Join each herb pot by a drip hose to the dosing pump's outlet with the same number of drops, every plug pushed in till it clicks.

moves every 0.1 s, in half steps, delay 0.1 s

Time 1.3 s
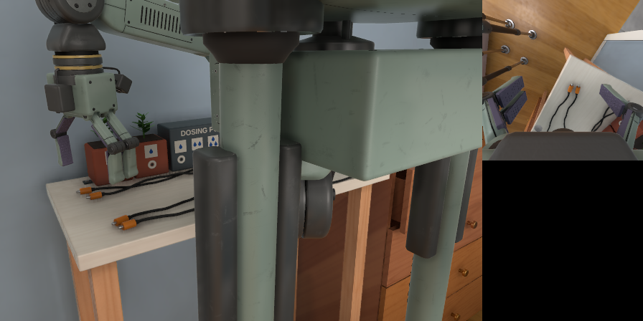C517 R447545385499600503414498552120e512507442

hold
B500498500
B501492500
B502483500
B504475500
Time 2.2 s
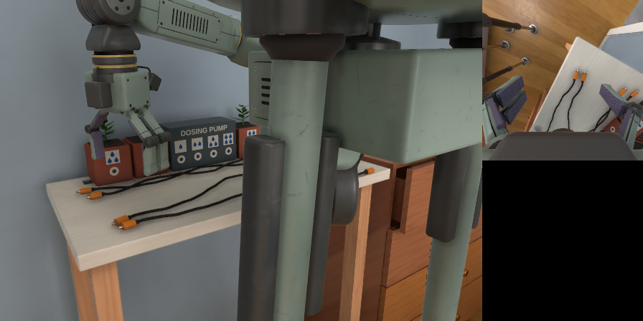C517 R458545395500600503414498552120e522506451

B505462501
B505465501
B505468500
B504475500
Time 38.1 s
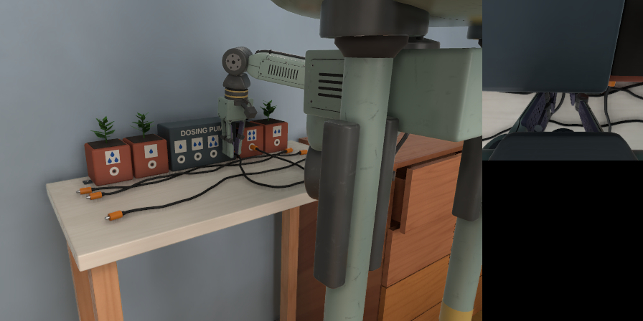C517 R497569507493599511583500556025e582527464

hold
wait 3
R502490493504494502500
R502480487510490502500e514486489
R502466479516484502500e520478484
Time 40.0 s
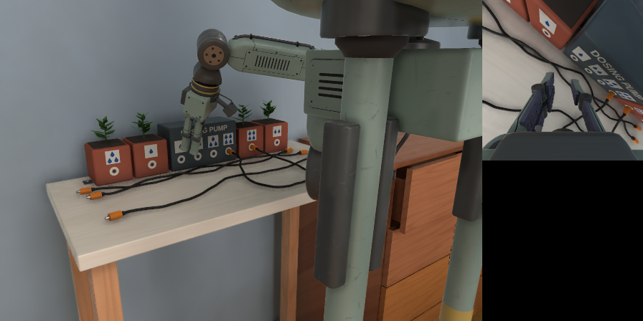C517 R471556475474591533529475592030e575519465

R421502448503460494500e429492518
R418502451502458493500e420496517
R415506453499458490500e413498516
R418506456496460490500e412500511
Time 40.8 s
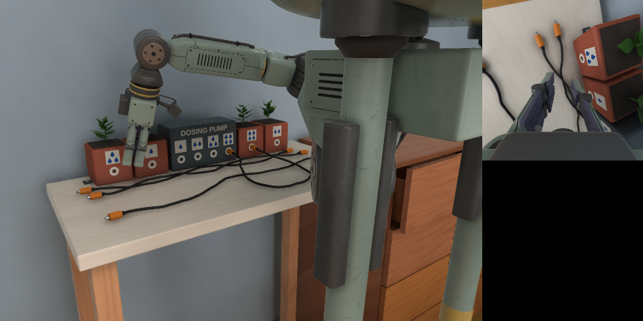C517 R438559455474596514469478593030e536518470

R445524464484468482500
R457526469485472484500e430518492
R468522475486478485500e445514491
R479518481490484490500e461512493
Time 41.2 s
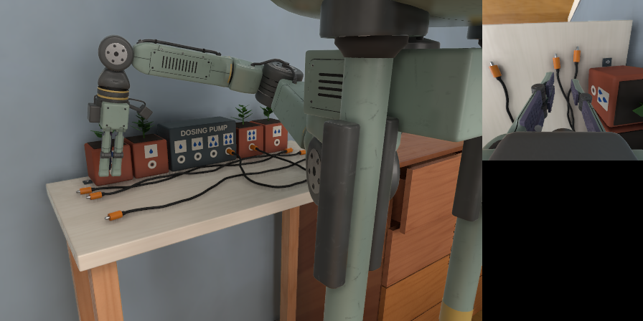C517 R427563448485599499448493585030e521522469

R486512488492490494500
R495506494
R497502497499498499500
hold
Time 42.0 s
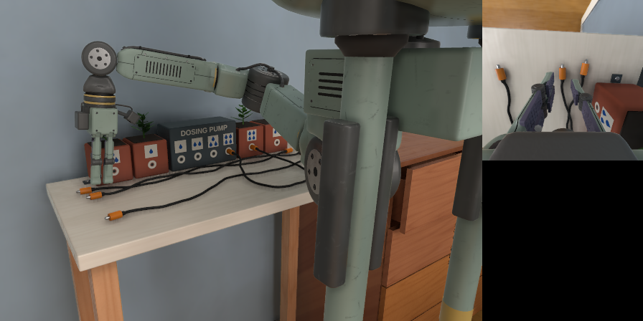C517 R425567445490599493442500582030e518525468

R500534500
R500530500500498500500
R500524500
R500514500
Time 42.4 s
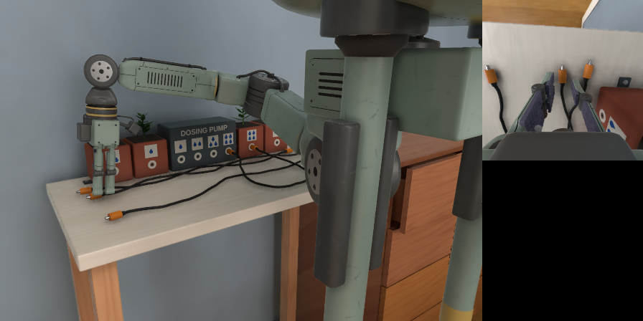C517 R425573446490599493441500581029e518528469

R500508500
Re501492499
hold
hold
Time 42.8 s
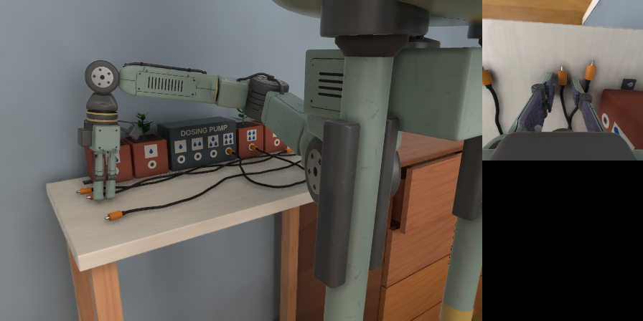C517 R425575446490599493441500581029e518528469

R500500500500500500471
hold
hold
hold
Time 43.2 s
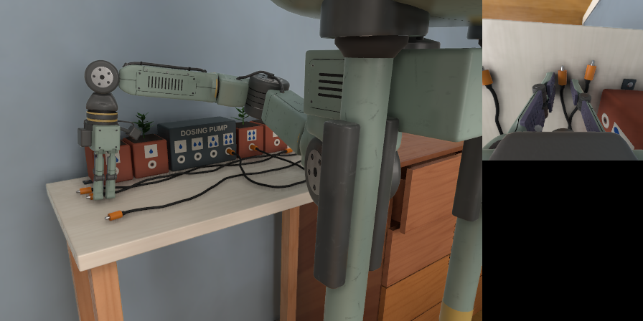C517 R425575446490599493441500581024e518528469

hold
hold
hold
hold
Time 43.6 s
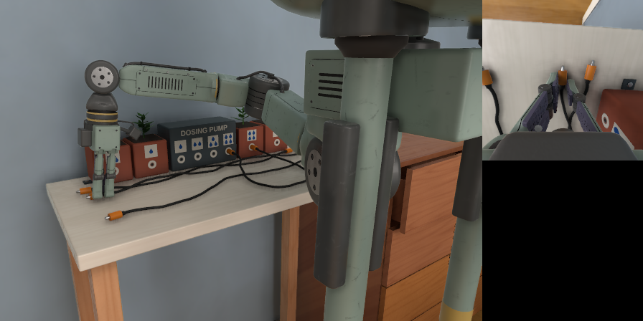C517 R425575446490599493441500581014e518528469

hold
hold
R500496500503502503500
R501492501505508506500
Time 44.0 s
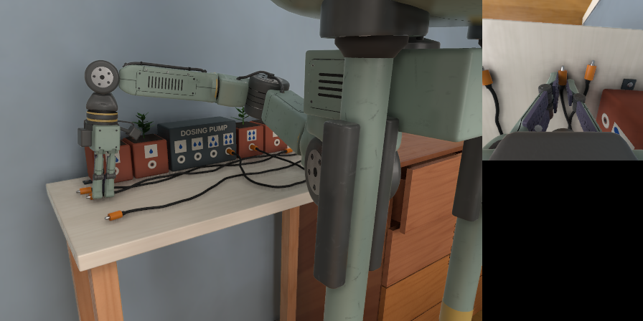C517 R425575446490599493441500581013e518527469

R501484501510514510500
R500478503511518514500
R501472504512522516500
R504468504512528519500
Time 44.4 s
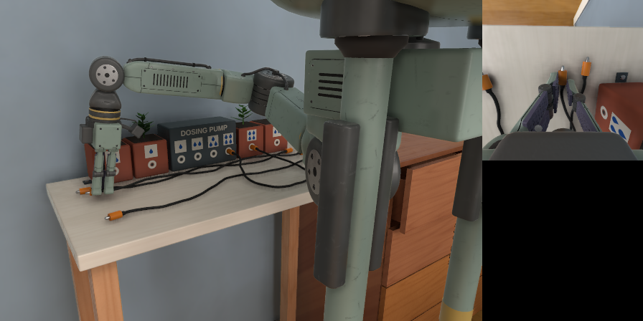C517 R425572446483599500448491585013e521525470

R507464504509530519500
R508462503508532520500
R515464508504534519500e537472498
R522468509502536517500
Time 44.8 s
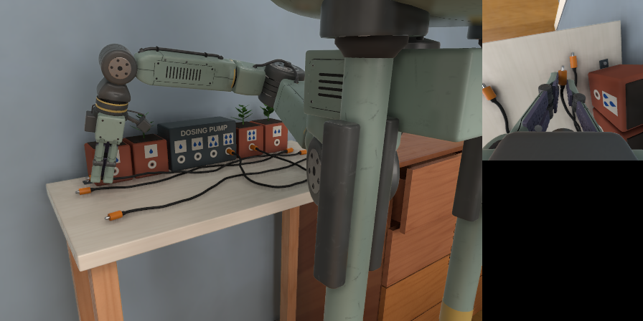C517 R426565447471595512469479593013e528520470

R532474511498534516500
R538482511497536514500
R541488514494536511500
R545492516491536508500e547492500
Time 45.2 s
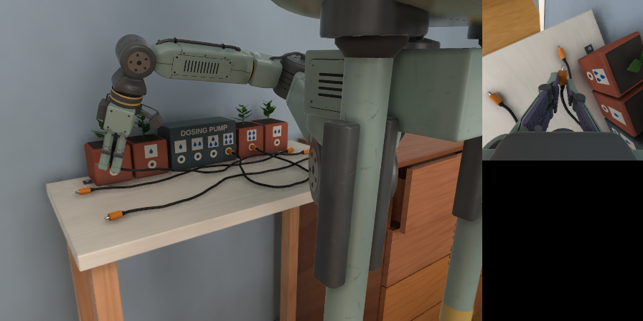C517 R432559449464591520496477597013e537517470

R545498518490536507500e545494499
R542500521489536505500e542498499
R539504524489538505500e541502500
R537506525487536504500e535502500
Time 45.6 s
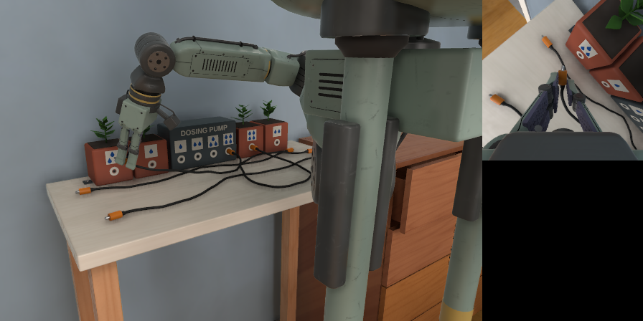C517 R441558453465591523523484596013e546516470

R537508528489538502500
R536510532487538501500
R531512534486536497500
R529514533485536495500
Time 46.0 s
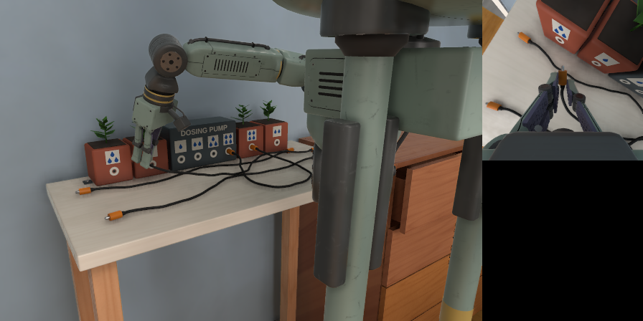C517 R449560459469592524550494586013e554517470

R524518532483536494500
R517520530485534492500e500500500
R506522530482532490500e484498501
R499522528483532488500
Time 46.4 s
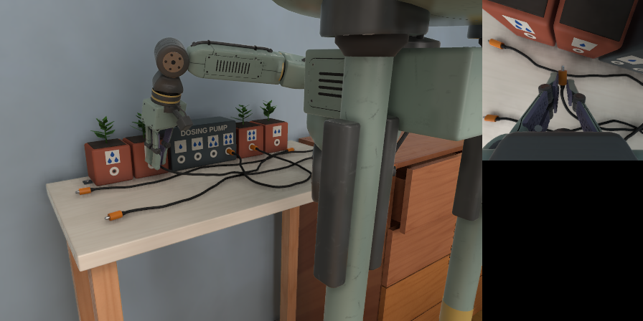C517 R454564466480596519570501571013e554517470

R494520522485528487500
R492518518489522488500
R493514512492516491500
R496508507495510494500
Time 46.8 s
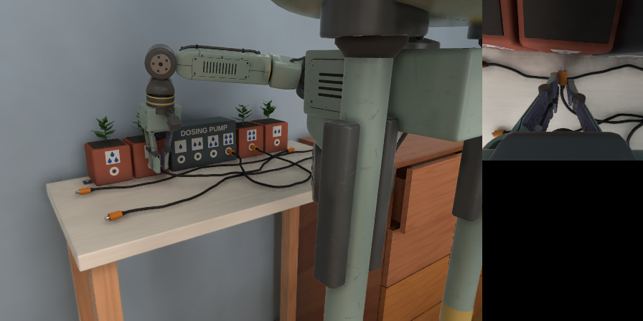C517 R452568470491599512582501557013e547518471

hold
hold
hold
R494498505
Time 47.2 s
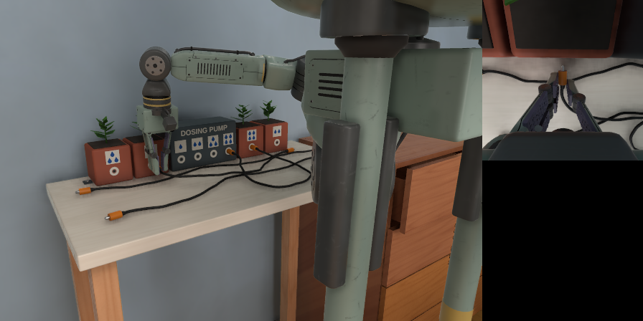C517 R452569471493599510584500555013e546518471

R491498511
R491500511
R493500510501500501500
R495500510
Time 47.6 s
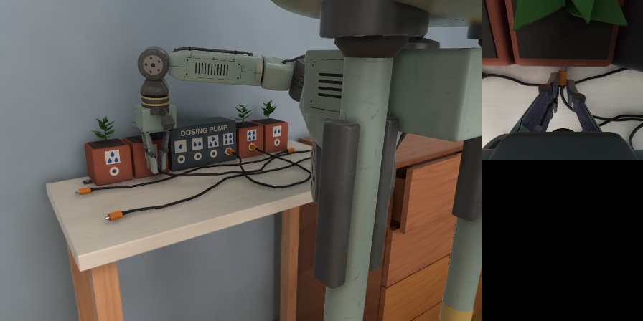C517 R450568473493599511584500555013e544519471

R495500510
R494502508501500501500
R493500510
R493500512504500502500
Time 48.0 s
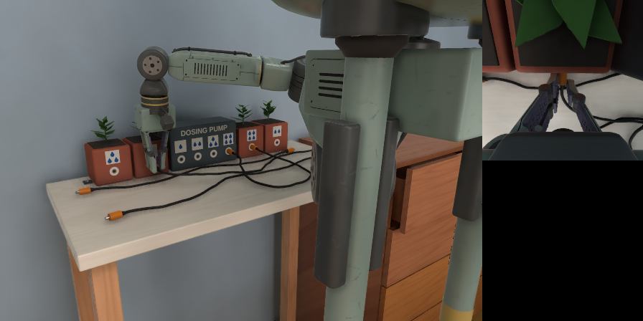C517 R450569474493599511584500555013e544519471

R491500517
R488502519506502503500
R487500521e499494499
R487502524505500506500
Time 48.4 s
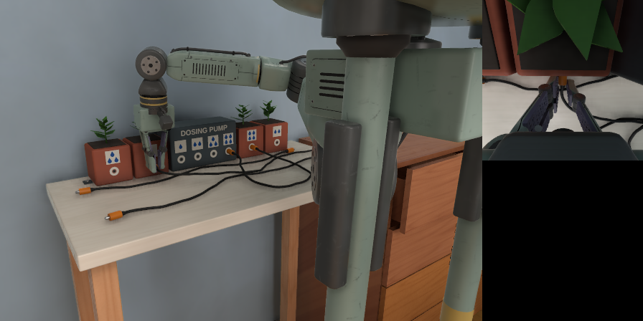C517 R449569475493599511584500555013e543519471

R484502526
hold
R488502519507502504500
hold
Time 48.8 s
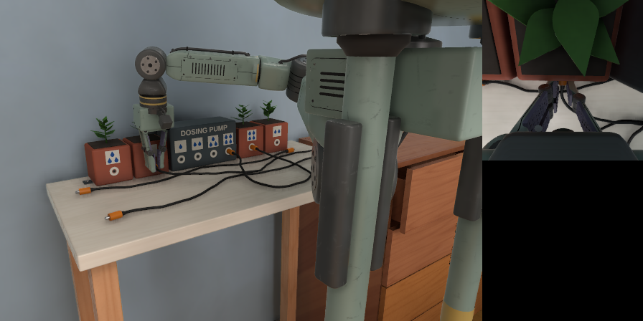C517 R449569476493599511583500555013e542519471

hold
R494500508504502504500
R500500500503500503500
R501500499
hold
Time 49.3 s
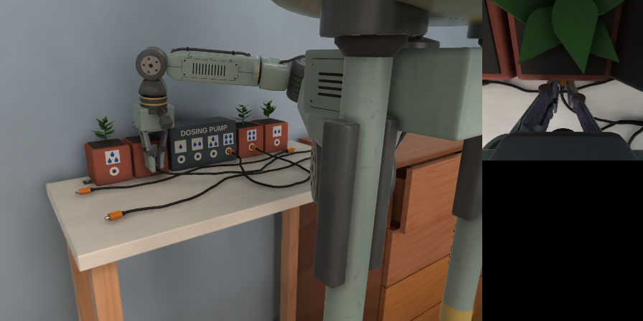C517 R449569476492599511583500555013e543519471

hold
R500500500500500500516
hold
hold
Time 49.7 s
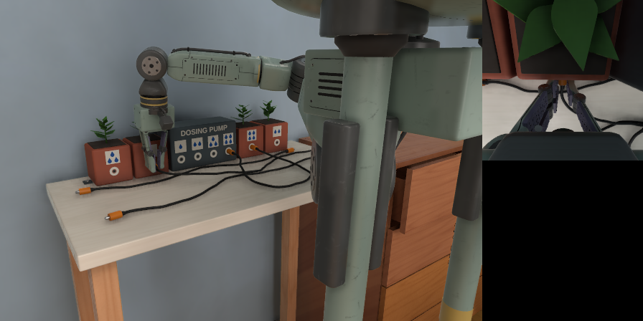C517 R449569476492599511583500555016e543519471

hold
hold
hold
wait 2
R507486493503506503500
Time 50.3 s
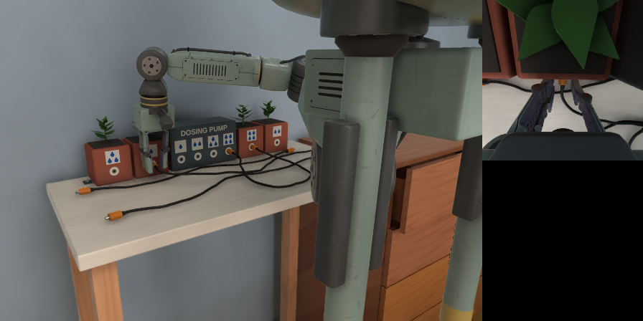C517 R449569475492599512583500555030e543519471

R517470489505510509500
R534456490507516513500e553474489
R551452496509522516500e573472484
R576460514511528517500e598480479
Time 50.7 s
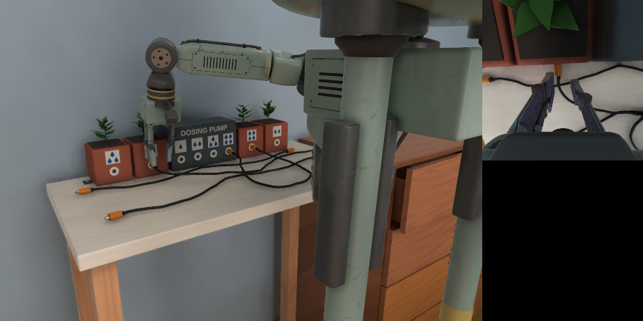C517 R454562474487598516588504548030e549516470

R595472531512530519500e618496474
R609486546512532516500e623504467
R609494549509534513500e616510463
R609498552507534510500e603512458
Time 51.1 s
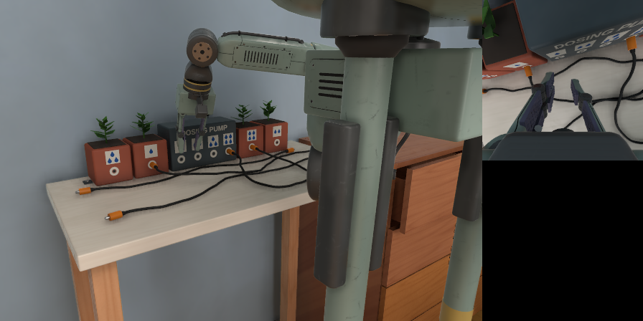C517 R473557481480594529595512529030e572514465

R607498553507534507500e593512456
R610498553504534504500e585512453
R606498551503534503500e572510454
R604500553501534501500e564512457
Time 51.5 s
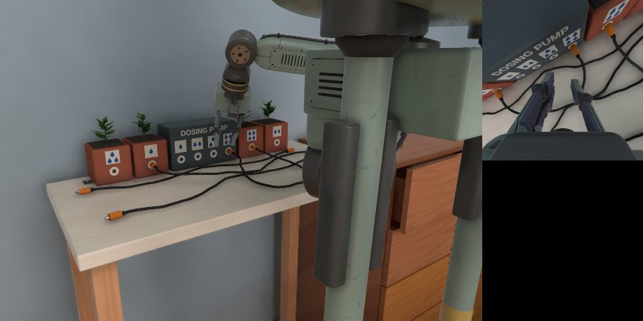C517 R498556493483591538598517503030e596517453

R604500559501534501500e555510459
R604500564500534503500e546510462
R598502567499534501500e536510469
R597504571497534503500e526508475
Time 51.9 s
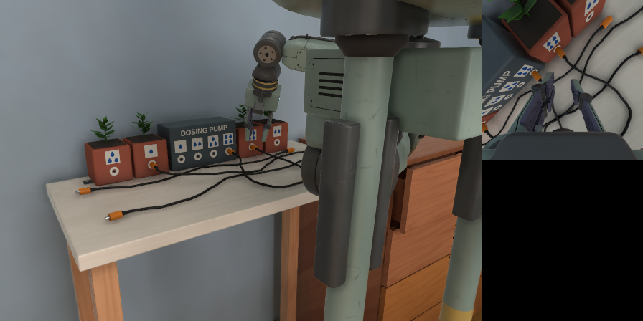C517 R516557504490591540597519482030e604519447

R594504574496534501500e518504484
R591506574493534501500e507502493
R591506574490534501500e500506503
R591508574487534501500e491502511
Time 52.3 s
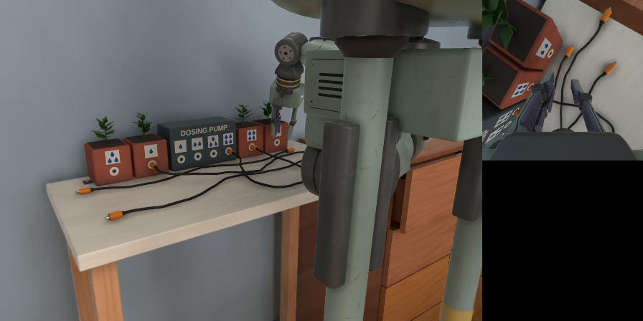C517 R536558519498593538589519458030e608521443

R590508575483534499500e478500523
R585514571477534499500e468498530
R577518565476532498500e459502538
R565524552479526498500e459504538
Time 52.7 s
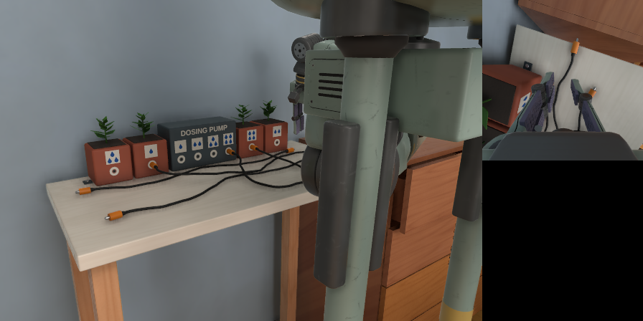C517 R556561535506598521574510434030e602522449

R551528540480522497500e462508533
R535526525484516498500e469506526
R518518516490510498500
R507508507496504498500
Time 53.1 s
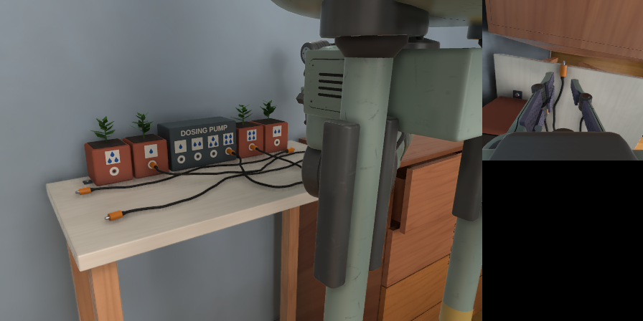C517 R564565541508599509566502425030e597523454

hold
R500500500
hold
R500502500
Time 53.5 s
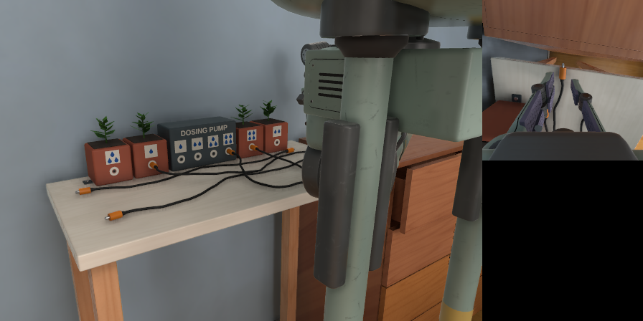C517 R565566541509599508565500424030e595523456

R499510501500502500500
R497520503500506500500
R497530503500508500500
R499534501500508500500
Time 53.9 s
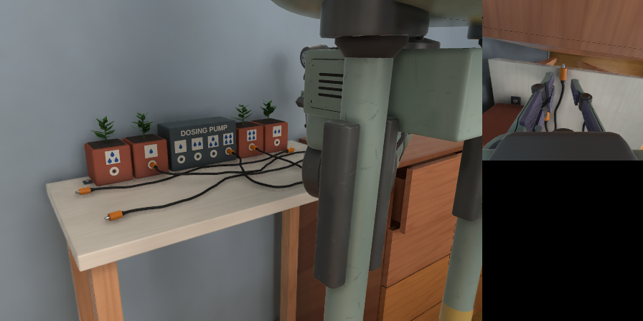C517 R564569542509599508563500422030e595525456

R500530500500506500500
R500522500500506500500
R500514500
R500508500
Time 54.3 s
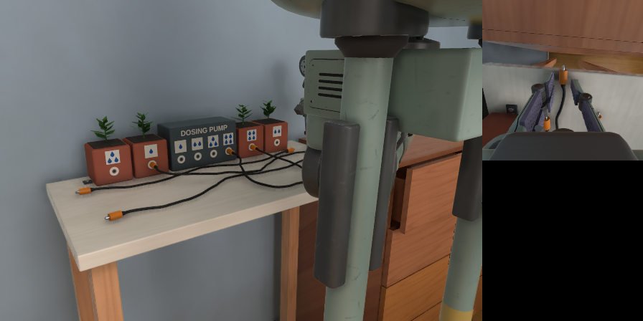C517 R564574542510599507560500420030e596527456

R500504500
hold
R500500500500500500471
hold
hold
